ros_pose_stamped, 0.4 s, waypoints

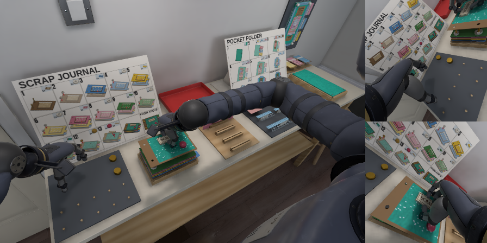R 499 7 86, 0 0 -100, 100 2 0, 12, tips 18 27 107, 18 64 108, 6 45 62, -10 42 56, -22 42 51. L 508 300 95, 0 0 -100, -82 57 0, 84, tips 15 3 125, 24 -96 126, 7 -97 125, -10 -40 66, -21 -39 59. Base. Camera 106 206 598, 61 -39 -69, -50 -86 6
right_pose: {position: {x: 0.4993, y: 0.0067, z: 0.0864}, orientation: {x: 0.699, y: 0.715, z: 0.003, w: 0.001}}
right_gripper: {position: 0.0120}
right_thumb: {thumb_x: 0.0182, thumb_y: 0.0274, thumb_z: 0.1070}
right_index: {index_x: 0.0182, index_y: 0.0638, index_z: 0.1079}
right_middle: {middle_x: 0.0063, middle_y: 0.0449, middle_z: 0.0624}
right_ring: {ring_x: -0.0101, ring_y: 0.0421, ring_z: 0.0561}
right_little: {little_x: -0.0220, little_y: 0.0419, little_z: 0.0507}
left_pose: {position: {x: 0.5085, y: 0.2996, z: 0.0947}, orientation: {x: 0.465, y: -0.885, z: 0.000, w: 0.002}}
left_gripper: {position: 0.0843}
left_thumb: {thumb_x: 0.0148, thumb_y: 0.0029, thumb_z: 0.1247}
left_index: {index_x: 0.0240, index_y: -0.0964, index_z: 0.1256}
left_middle: {middle_x: 0.0066, middle_y: -0.0965, middle_z: 0.1253}
left_ring: {ring_x: -0.0098, ring_y: -0.0404, ring_z: 0.0658}
left_little: {little_x: -0.0213, little_y: -0.0387, little_z: 0.0594}
base: {forward: 0.0000, left: 0.0000, turn_left: 0.000}

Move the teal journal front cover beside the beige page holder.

right_pose: {position: {x: 0.4706, y: -0.0656, z: 0.0910}, orientation: {x: 0.692, y: 0.722, z: 0.000, w: 0.003}}
right_gripper: {position: 0.0000}
right_thumb: {thumb_x: 0.0182, thumb_y: 0.0361, thumb_z: 0.1022}
right_index: {index_x: 0.0200, index_y: 0.0522, index_z: 0.1022}
right_middle: {middle_x: 0.0063, middle_y: 0.0449, middle_z: 0.0623}
right_ring: {ring_x: -0.0106, ring_y: 0.0416, ring_z: 0.0568}
right_little: {little_x: -0.0215, little_y: 0.0415, little_z: 0.0509}
left_pose: {position: {x: 0.5059, y: 0.2797, z: 0.0972}, orientation: {x: 0.488, y: -0.873, z: 0.000, w: 0.002}}
left_gripper: {position: 0.0841}
left_thumb: {thumb_x: 0.0149, thumb_y: 0.0028, thumb_z: 0.1247}
left_index: {index_x: 0.0239, index_y: -0.0966, index_z: 0.1256}
left_middle: {middle_x: 0.0065, middle_y: -0.0967, middle_z: 0.1253}
left_ring: {ring_x: -0.0099, ring_y: -0.0404, ring_z: 0.0657}
left_little: {little_x: -0.0206, little_y: -0.0389, little_z: 0.0588}
